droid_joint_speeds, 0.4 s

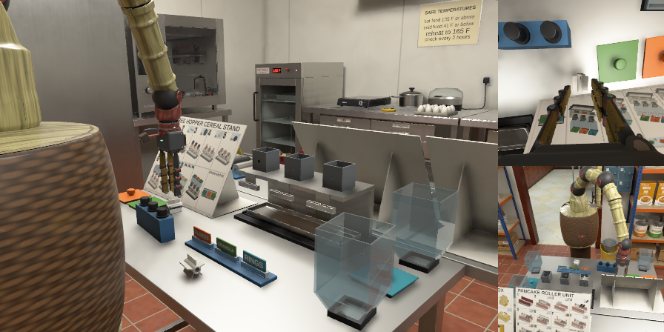R joints -21 49 30 70 1 31 40, 638 234 81, 0 1 -100, 35 94 0, 45. Torso joints 395. Base. Camera -208 -598 435, 81 53 -24, 54 -84 -2

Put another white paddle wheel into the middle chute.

[0.00, 0.03, 0.00, -0.02, 0.00, -0.01, 0.09, 0.66, 0.000, 0.000, 0.000, 0.000]
